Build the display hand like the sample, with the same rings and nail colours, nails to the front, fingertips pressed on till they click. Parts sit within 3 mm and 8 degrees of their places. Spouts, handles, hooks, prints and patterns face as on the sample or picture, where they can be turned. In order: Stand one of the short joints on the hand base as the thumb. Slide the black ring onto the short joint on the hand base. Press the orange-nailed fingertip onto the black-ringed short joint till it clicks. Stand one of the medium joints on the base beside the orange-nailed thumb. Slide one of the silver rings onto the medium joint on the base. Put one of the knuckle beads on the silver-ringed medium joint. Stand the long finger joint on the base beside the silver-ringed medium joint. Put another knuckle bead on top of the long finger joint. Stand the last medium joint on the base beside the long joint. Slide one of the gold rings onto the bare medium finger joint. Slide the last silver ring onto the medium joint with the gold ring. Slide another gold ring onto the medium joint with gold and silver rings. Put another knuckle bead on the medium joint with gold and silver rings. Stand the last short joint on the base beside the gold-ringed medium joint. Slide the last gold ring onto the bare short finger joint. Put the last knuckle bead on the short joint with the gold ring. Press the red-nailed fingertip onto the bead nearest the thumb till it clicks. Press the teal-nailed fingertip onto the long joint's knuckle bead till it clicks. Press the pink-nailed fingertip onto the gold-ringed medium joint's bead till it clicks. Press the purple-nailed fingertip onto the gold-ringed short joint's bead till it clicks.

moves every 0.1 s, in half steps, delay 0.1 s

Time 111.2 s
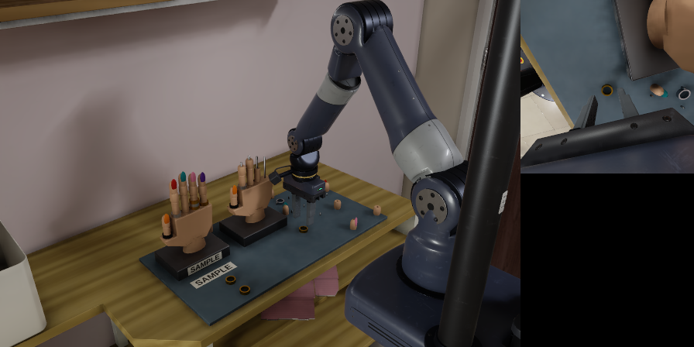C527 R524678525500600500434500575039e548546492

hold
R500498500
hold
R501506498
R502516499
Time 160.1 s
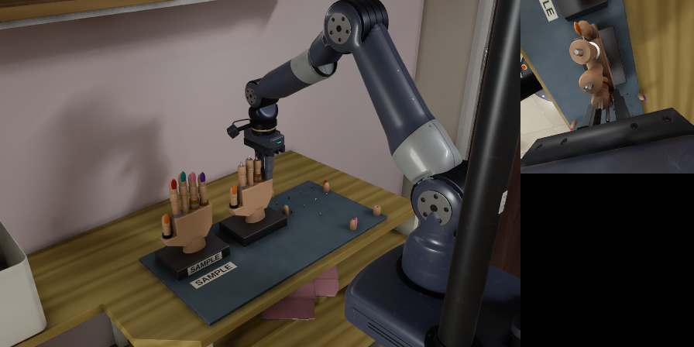C527 R499651538501600500434500575022e545543485

R502498501500500500510
hold
hold
hold
R502496499
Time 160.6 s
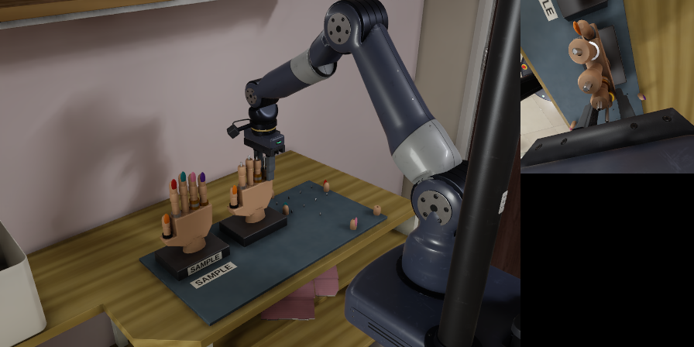C527 R499651538501600500434500575032e545543485

R502478499
R502454499
R504426499
R513410499500500500504
R543426501
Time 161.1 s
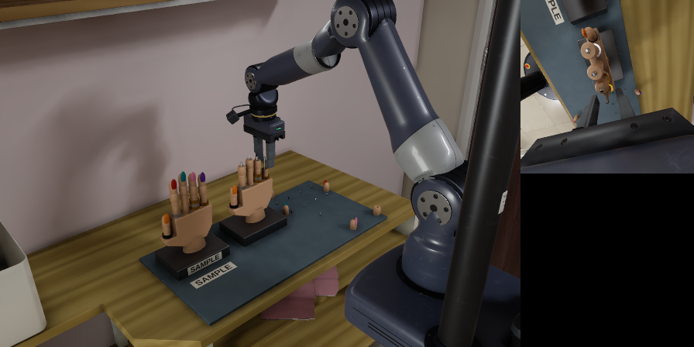C527 R500639538501600500434500575032e547540482

R577454505
R595494508
R601526508
R599544507
R597552509
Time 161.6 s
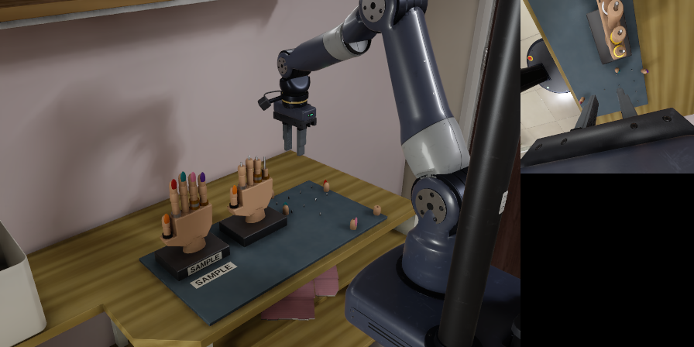C527 R522635540500600500434500575036e559533478

R593556508
R591558507
R593560508
R591562507
R589564507
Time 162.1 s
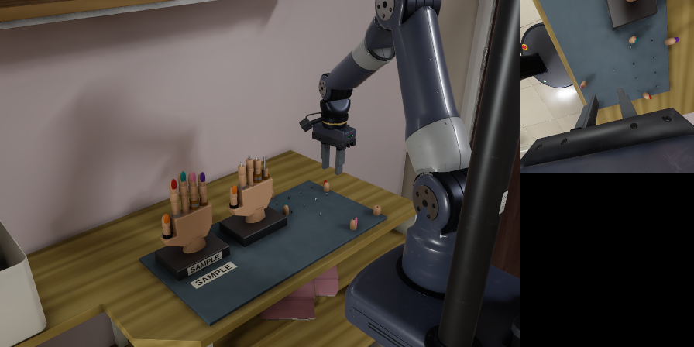C527 R547651542500600500434500575036e567533483

R587562506
R587564506
R585564507
R573560506
R559554505
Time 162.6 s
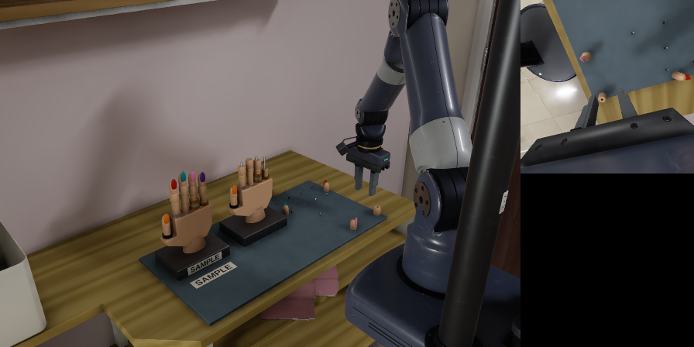C527 R570669544500600500434500575036e576540495

R541544502
R522530502
R510514501
R502504499
hold
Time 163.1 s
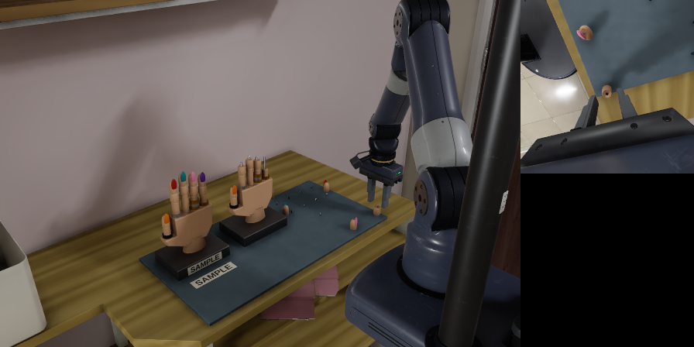C527 R578678545500600500434500575036e581546502

hold
hold
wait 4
R500516500
R500530500500500500493
R500532500
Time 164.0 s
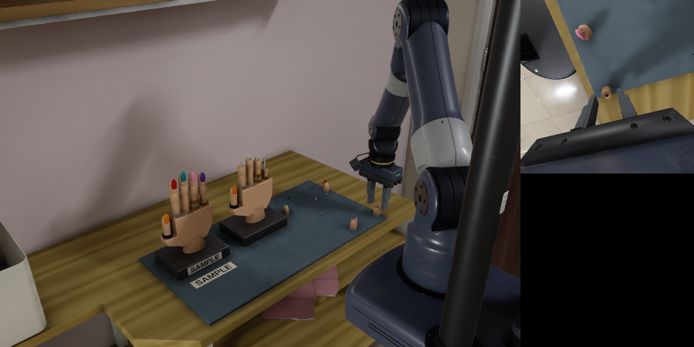C527 R578679545500600500434500575036e581547503

R501526498
R501514498
hold
hold
R501500498500500500470
hold
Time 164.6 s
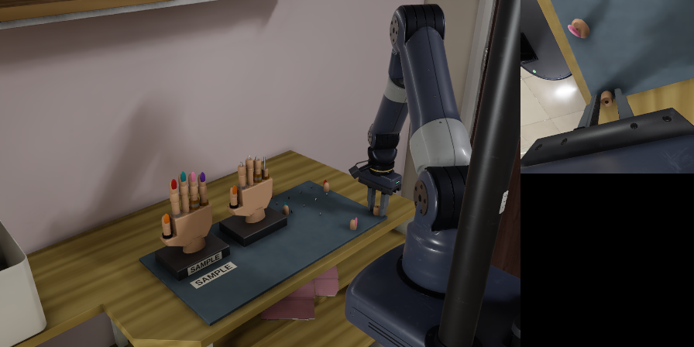C527 R578685545500600500434500575029e580550507

hold
hold
hold
hold
R500488500
R500468500
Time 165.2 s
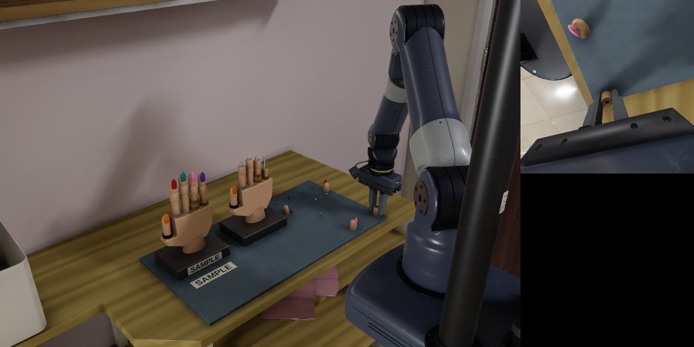C527 R578685545500600500434500575019e580550507

R485448496
R458434493
R434428493
R420430492
R413432492
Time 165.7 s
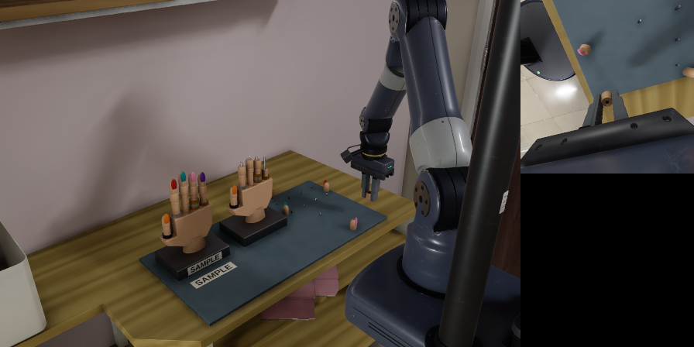C527 R570671544501600500434500575019e576542497

R411436492499500502500
R409436491
R409436491
R409438491
R411440492
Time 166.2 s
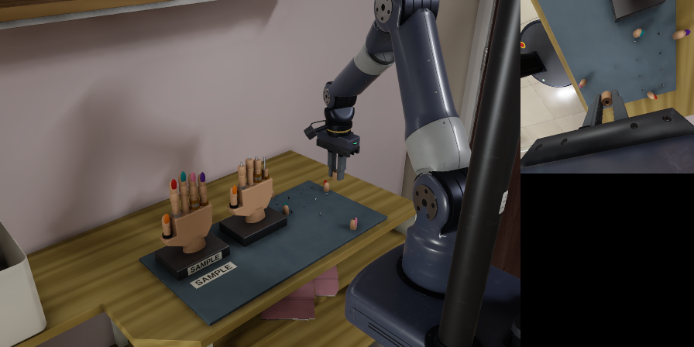C527 R545653542501600500434500575019e567535485

R409440491
R409440491
R407442491
R407444491
R413450492
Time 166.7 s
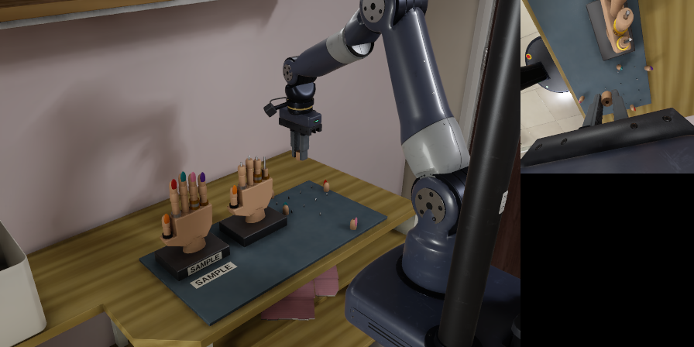C527 R520637540501600500434500576019e559533479

R421458494
R439474495
R456492495
R476500496
hold
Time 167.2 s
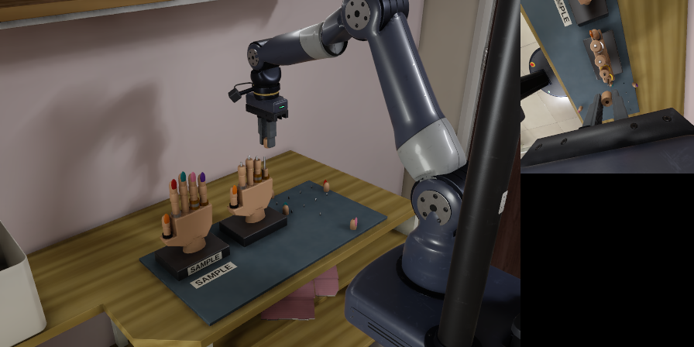C527 R501628538501600500434500576019e551536478

R500498500
hold
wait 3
R504500499
hold
hold
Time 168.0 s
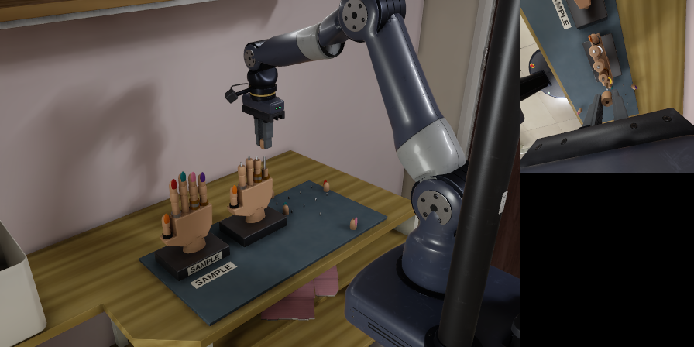C527 R499629538500600500434500576019e551537479

hold
R502518499
R502536499
R502536499
R502528501
R502534501
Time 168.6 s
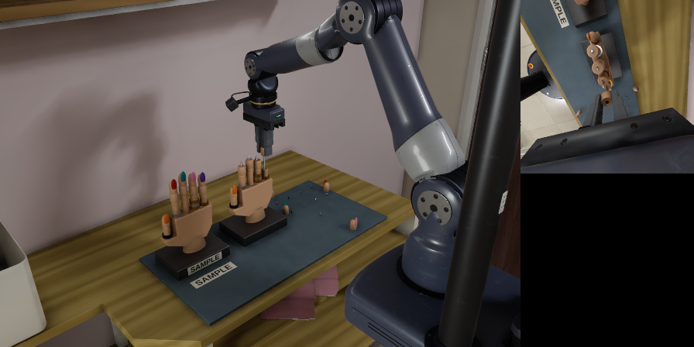C527 R499634538500600500434500576019e549538480

R502542499
R502534499
R502518501
R502506501
hold
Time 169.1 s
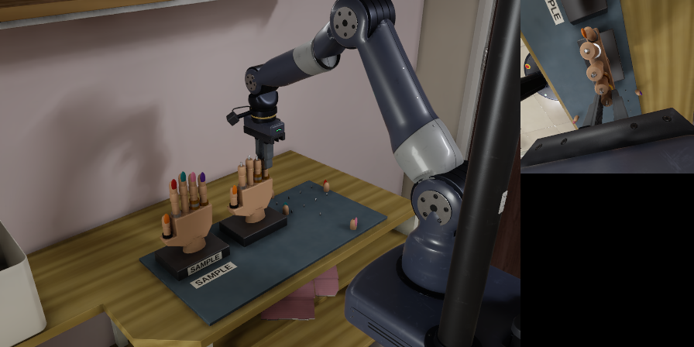C527 R499643538500600500434500575019e547541483

R502500499
hold
R502498499500500500511
hold
hold
hold
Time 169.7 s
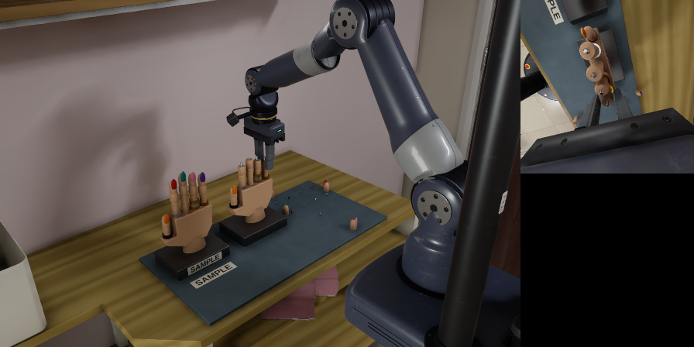C527 R499643538500600500434500576030e547541483

R502496499
R502480499
R505466503500500500504
R527466523
R551480544
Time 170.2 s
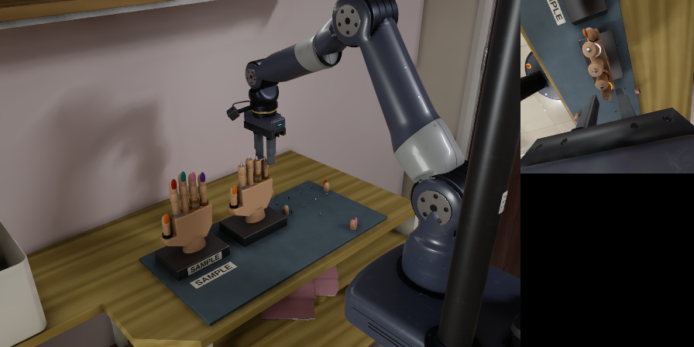C527 R500639539500600500434500575034e548539482

R566506556
R569530561
R570542564
R570546564
R569548559
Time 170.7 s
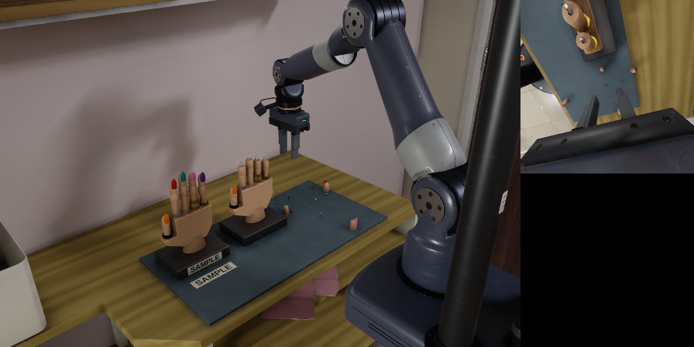C527 R518644555500600499434501575034e554542490

R569550559
R567552559
R566556558
R564558556
R561560553
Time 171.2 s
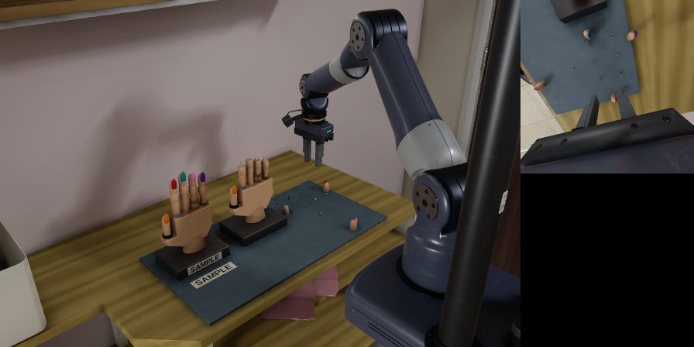C527 R536659572500600499434501575034e560552504

R549558544
R537554532
R522544518
R513530507
R504514501
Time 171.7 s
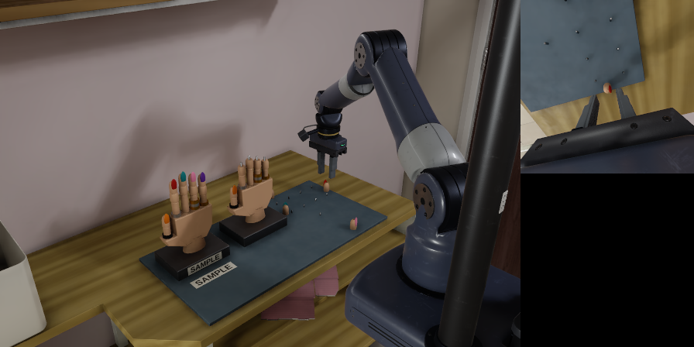C527 R546673581500600499434501575034e564564515

R501504498
hold
R501498498
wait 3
R499498498
hold
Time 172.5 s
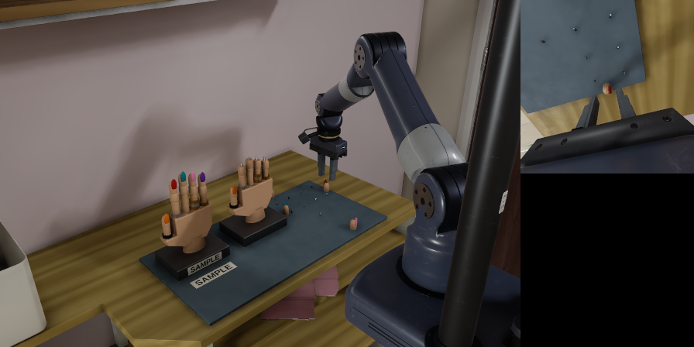C527 R547675581500600500434500575034e564565516

hold
hold
R502520499500504500500
R502542499500508500494
R502546499500508500500
R501534498500506500500
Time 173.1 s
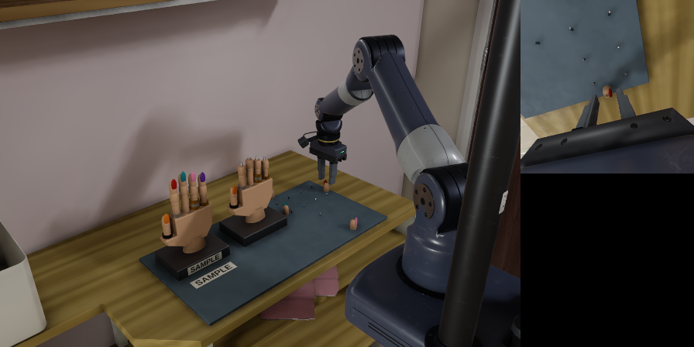C527 R546680581500600500437501577029e564568517

R501518498
hold
hold
R501498498502500501472
hold
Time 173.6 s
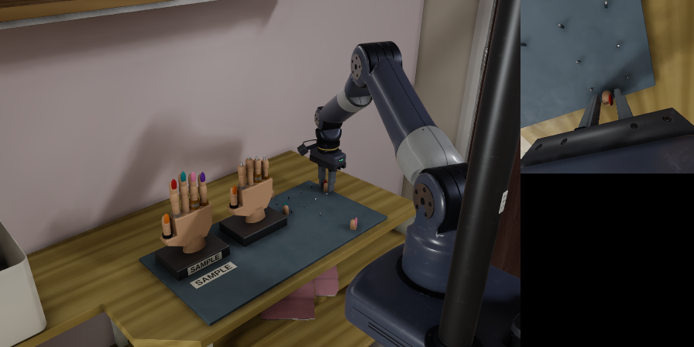C527 R546685581500600499439501579028e563571519

hold
hold
R500494500500502500500
R501482498500504500500
R499468496500510500500
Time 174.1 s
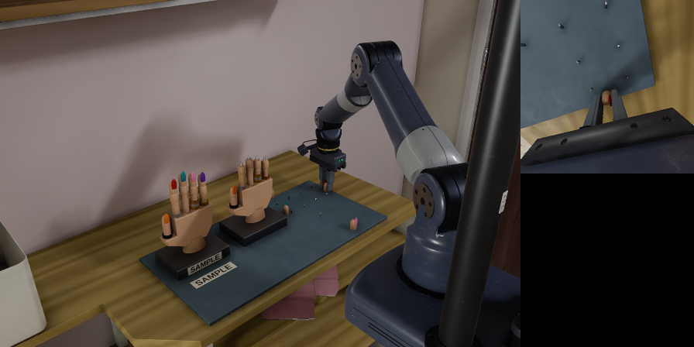C527 R546685581500600500439500579017e563571518

R490460489500522500500
R484460483499530502500
R481462479499534502500
R479462478500536500500
R477464478500538500500
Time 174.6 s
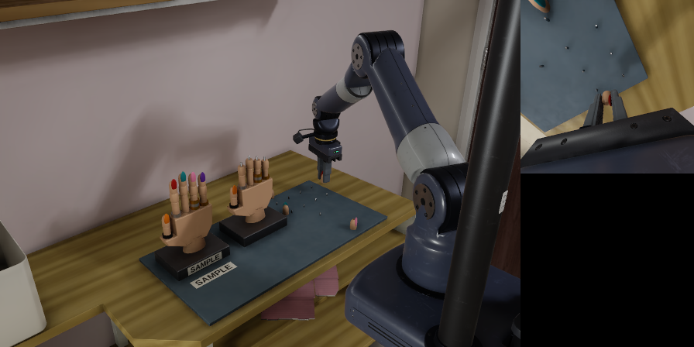C527 R543675578500600500458500591017e563564514

R477468478499536502500
R477466476499536502500
R477466476500536500500
R475466475500536500500
R475468477499536502500
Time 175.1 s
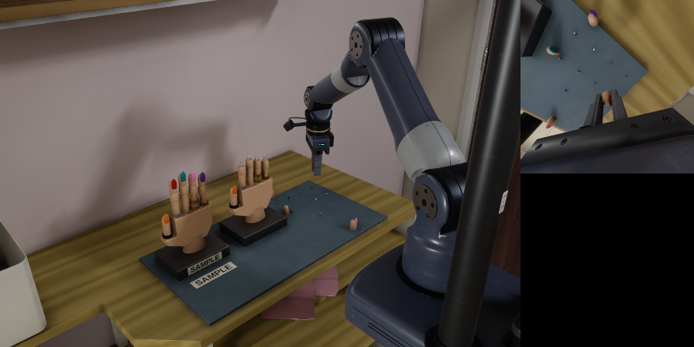C527 R537667573499600501488499599017e560556508

R475468475499536502500
R477468476500536500500
R475466475500538500500
R475468475499536502500
R477468476499536502500
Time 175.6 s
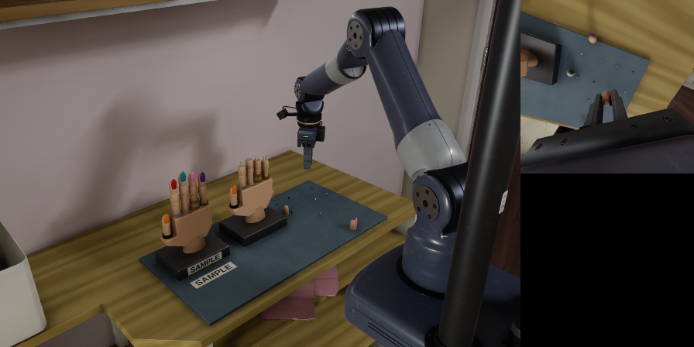C527 R530657566500600501527499596017e558550501

R475468475499536502500
R475466475499536502500
R475468475498536501500
R475468475498536499500
R475470477500536500500
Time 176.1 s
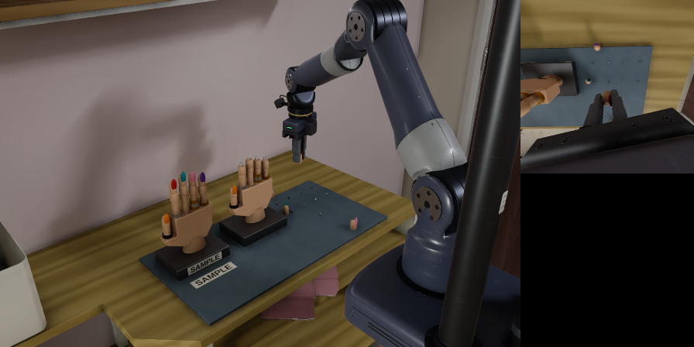C527 R523649559499600501558500582017e556545495

R475468475499538502500
R475468475499538502500
R475468475499536502500
R475470475499536502500
R475470475499536502500
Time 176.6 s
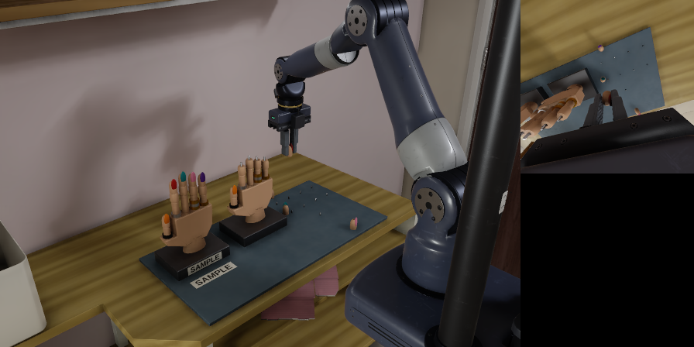C527 R515640553498600501582501557017e555541489

R475468475500536500500
R475470475500536500500
R474470475499536502500
R474470475499536502500
R475472475499536502500
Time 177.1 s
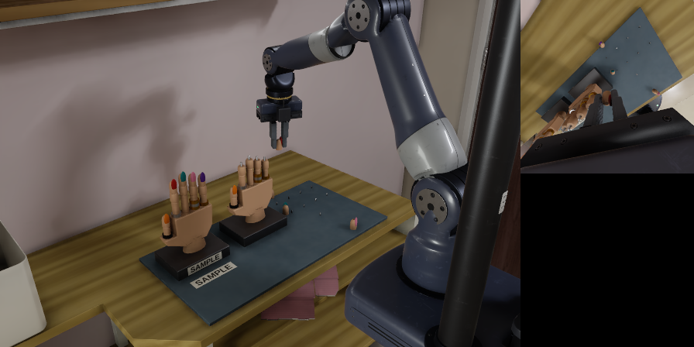C527 R509633547498600502596501529017e554537483

R474472475499536502500
R474472473499536502500
R474472473499536502500
R474474473498538501500
R472476472498538501500
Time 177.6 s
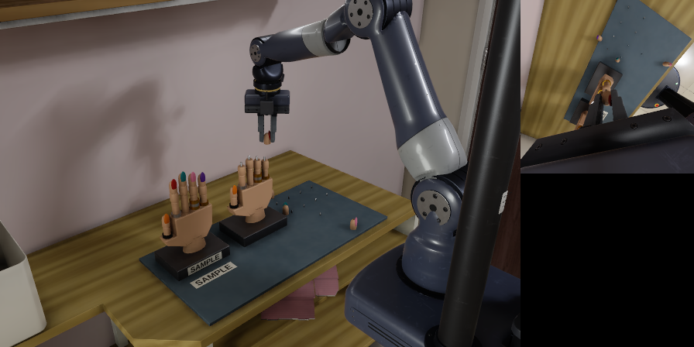C527 R500625539498600503600502491017e553535477

R472478472499536502500
R470478472499536502500
R470482472499536502500
R469488469499536502500
R469494469499536502500
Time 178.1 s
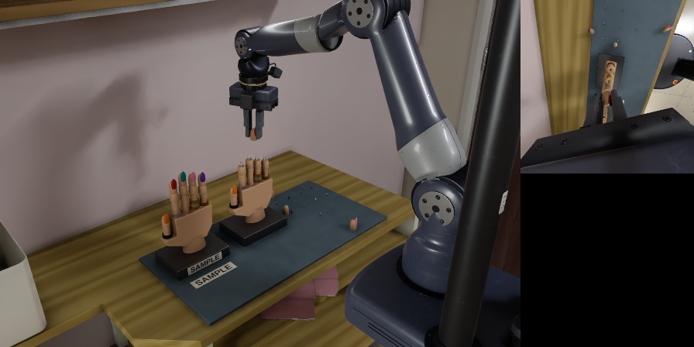C527 R493620533498600503592503460017e551534473

R472508472499536502500
R479524478499536502500
R489532487499532502500
R496532493499526502500
R499518498499516502500
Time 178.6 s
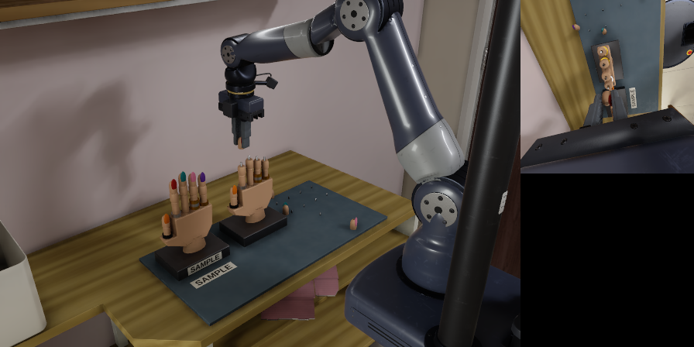C527 R485622526497600503573504431017e547535472

hold
hold
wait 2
R504500499
R504500501
hold
